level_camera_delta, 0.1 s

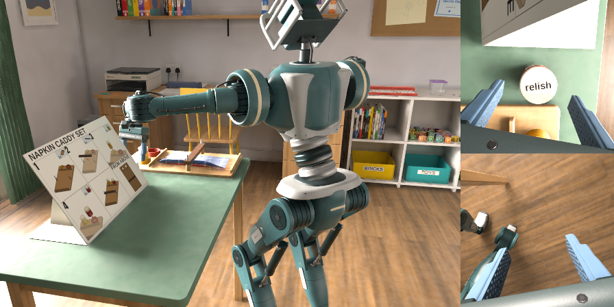R 246 459 1684, 0 100 0, 40 0 92, 70. L -393 528 1394, -9 98 -20, -92 0 40, 82. Base. Camera 611, 0 35 94, 100 1 0

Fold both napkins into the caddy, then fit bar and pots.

R500500500 L499505498500500500500 B500500500
